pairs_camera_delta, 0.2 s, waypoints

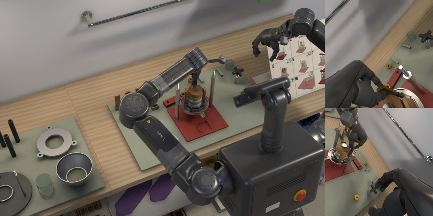R 391 -202 1731, 1 67 74, -82 -42 39, 43, tips 15 18 124, 23 76 125, 6 76 125, -9 40 66, -21 39 59. L 125 -114 1807, 2 68 73, 10 73 -68, 0, tips 15 -36 125, 16 -57 126, 6 -45 64, -10 -42 57, -22 -41 53. Base. Camera 1434, -1 -67 -74

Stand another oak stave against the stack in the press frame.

R: position x=+0 y=+0 z=+0 grip=-1 thumb thumb_x=+0 thumb_y=+0 thumb_z=+0 index index_x=+0 index_y=+0 index_z=+0 middle middle_x=+0 middle_y=+0 middle_z=+0 ring ring_x=+0 ring_y=+0 ring_z=+0 little little_x=-1 little_y=+0 little_z=+0 | L: position x=+0 y=+0 z=+0 rotation rx=+0.1 ry=+0.0 rz=+0.0 grip=+2 thumb thumb_x=+1 thumb_y=+2 thumb_z=+0 index index_x=+0 index_y=-2 index_z=+0 middle middle_x=+0 middle_y=+0 middle_z=+0 ring ring_x=+0 ring_y=+1 ring_z=+0 little little_x=+0 little_y=+0 little_z=+0 | base forward=+0 left=+0 turn_left=+0.0
